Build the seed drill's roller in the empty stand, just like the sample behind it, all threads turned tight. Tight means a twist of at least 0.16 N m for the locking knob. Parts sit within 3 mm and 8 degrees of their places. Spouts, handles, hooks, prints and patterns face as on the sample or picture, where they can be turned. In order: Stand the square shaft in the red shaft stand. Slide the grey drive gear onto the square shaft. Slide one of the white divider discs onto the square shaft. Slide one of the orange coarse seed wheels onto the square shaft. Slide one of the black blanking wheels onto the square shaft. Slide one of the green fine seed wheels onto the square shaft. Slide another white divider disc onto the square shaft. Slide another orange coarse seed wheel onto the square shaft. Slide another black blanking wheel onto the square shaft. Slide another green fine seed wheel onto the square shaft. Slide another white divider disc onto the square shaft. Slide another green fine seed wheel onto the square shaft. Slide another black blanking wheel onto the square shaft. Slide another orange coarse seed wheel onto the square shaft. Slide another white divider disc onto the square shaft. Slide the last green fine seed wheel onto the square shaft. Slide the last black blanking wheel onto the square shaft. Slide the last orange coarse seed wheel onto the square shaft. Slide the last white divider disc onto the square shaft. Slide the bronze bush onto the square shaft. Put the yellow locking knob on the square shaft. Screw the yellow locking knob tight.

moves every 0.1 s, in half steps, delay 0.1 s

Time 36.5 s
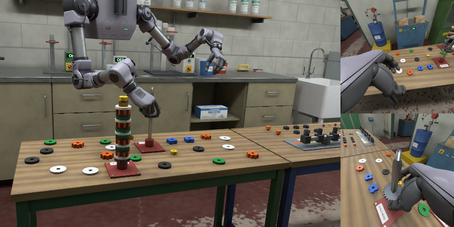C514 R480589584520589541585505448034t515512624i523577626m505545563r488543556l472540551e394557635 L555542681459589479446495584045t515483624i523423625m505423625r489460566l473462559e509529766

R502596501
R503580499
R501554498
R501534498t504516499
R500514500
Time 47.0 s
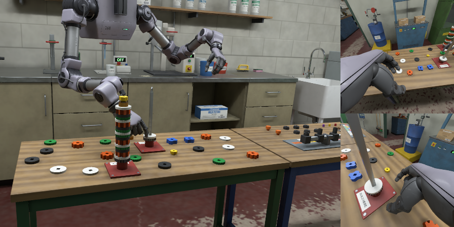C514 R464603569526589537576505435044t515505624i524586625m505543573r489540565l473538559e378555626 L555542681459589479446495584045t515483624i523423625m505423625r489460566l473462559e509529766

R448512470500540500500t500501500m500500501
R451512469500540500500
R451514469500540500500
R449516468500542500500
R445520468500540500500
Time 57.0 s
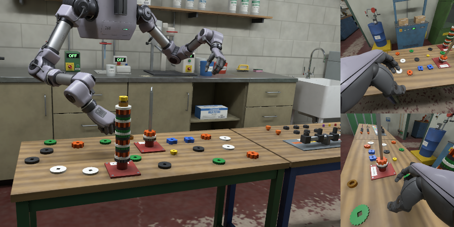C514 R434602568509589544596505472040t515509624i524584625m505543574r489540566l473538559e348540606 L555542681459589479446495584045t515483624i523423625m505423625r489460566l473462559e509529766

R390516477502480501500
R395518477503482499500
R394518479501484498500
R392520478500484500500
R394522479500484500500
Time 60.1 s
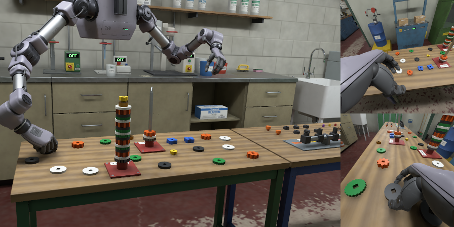C514 R376619556497589545600505498030t515514624i523575626m505543568r489540560l473538555e342527595 L555542681459589479446495584045t515483624i523423625m505423625r489460566l473462559e509529766

R523458501t501508500i499492499m500500497r500501498l500501498
R547450505500502500500
R567442509500504500500
R580438510500506500500t502508499m500501499r500501499l500501499
R585436509501506498500
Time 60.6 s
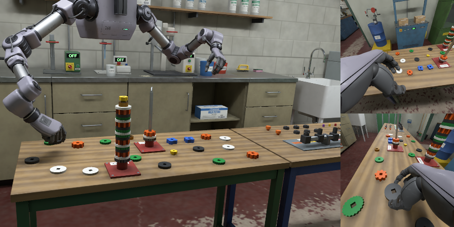C514 R389605558497589545600505496030t515514625i523575626m505544565r488541558l473539553e334519594 L555542681459589479446495584045t515483624i523423625m505423625r489460566l473462559e509529766

R587438510501506498500
R593438512501508498500
R591440511500508500500
R591440511500510500500
R591442511501510498500
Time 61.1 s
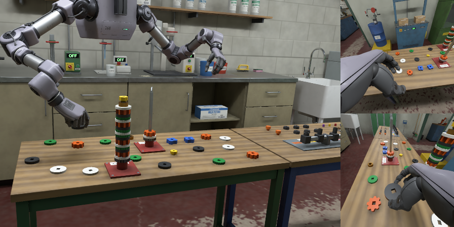C514 R412589560500589545599506489031t515514624i523575626m505544565r488542558l472539552e334517592 L555542681459589479446495584045t515483624i523423625m505423625r489460566l473462559e509529766

R590444513501510498500
R590444513501510498500
R593442512500510500500t502508499
R593442512500510500500
R594440515500510500500
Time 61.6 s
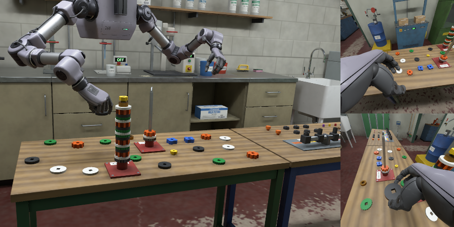C514 R436575563504589546598505481031t516514624i523575626m505544565r488542558l472539552e345529594 L555542681459589479446495584045t515483624i523423625m505423625r489460566l473462559e509529766

R593442517500508500500
R593444517498508499500
R593444517498508499500
R590442517500506500500
R590442520500506500500
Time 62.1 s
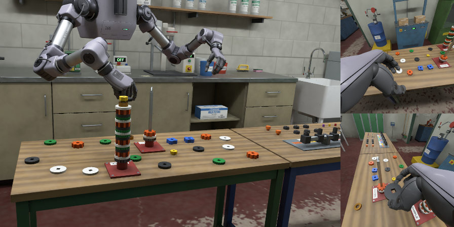C514 R460560568508589545596505474031t516514624i523575626m505544565r488542558l472539552e371543598 L555542681459589479446495584045t515483624i523423625m505423625r489460566l473462559e509529766

R588444520500506500500
R576450523
R560458521
R537472520500500500500
R518482517
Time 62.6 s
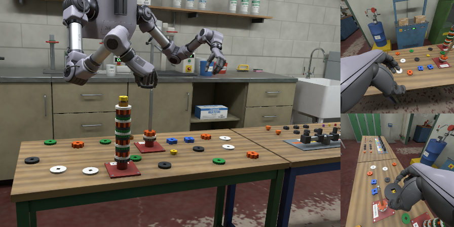C514 R477549572509589545596505471031t516514624i523575626m505544565r488542558l472539552e395546603 L555542681459589479446495584045t515483624i523423625m505423625r489460566l473462559e509529766

R508490510
hold
hold
hold
R501502510
R504502522
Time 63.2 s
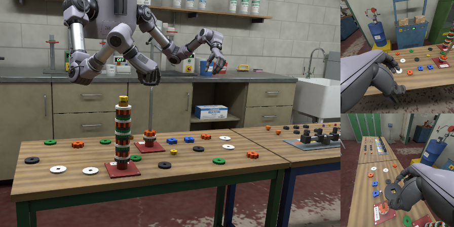C514 R478547574509589545596505471031t516514624i523575626m505544565r488542558l472539552e399546605 L555542681459589479446495584045t515483624i523423625m505423625r489460566l473462559e509529766

R506502541t502508500
R508502549
R506510541
R503520524
R502528508
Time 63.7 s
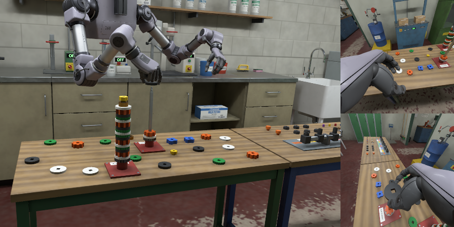C514 R480549584509589545596505471031t517514625i523575626m505544565r488542558l472539552e403550615 L555542681459589479446495584045t515483624i523423625m505423625r489460566l473462559e509529766

R501534503
R502538501
R500542500
R500558500
R500578500
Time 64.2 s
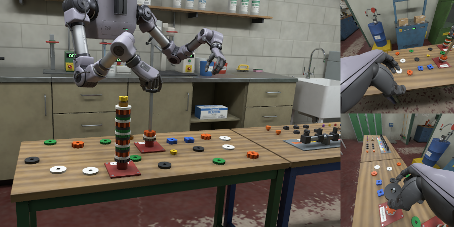C514 R480558584509589545596505471031t517514625i523575626m505544565r488542558l472539552e401552620 L555542681459589479446495584045t515483624i523423625m505423625r489460566l473462559e509529766

R500596500
R500608500
R500614500
R500612500
R500598500
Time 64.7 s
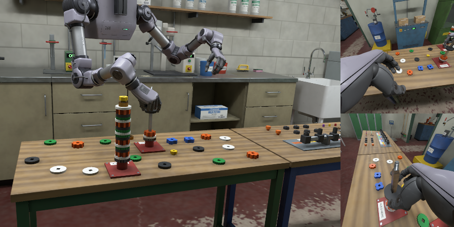C514 R480584584509589545596505472031t517514625i523575626m505544565r488542558l472539552e397555626 L555542681459589479446495584045t515483624i523423625m505423625r489460566l473462559e509529766

R500580500
R500556500
R500536500
R500516500
hold
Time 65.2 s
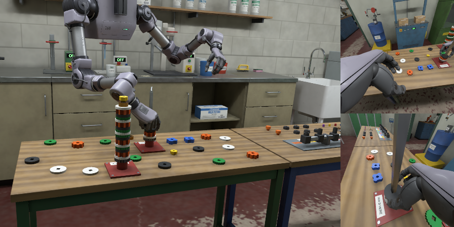C514 R480600584509589545596505471031t517514625i523575626m505544565r488542558l472539552e397555627 L555542681459589479446495584045t515483624i523423625m505423625r489460566l473462559e509529766

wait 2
R500500500t500504499i500496499
R500498500t500499500i500499500
R497492493i500501500
R496486485i500501500
R492478476t500499500i500501500
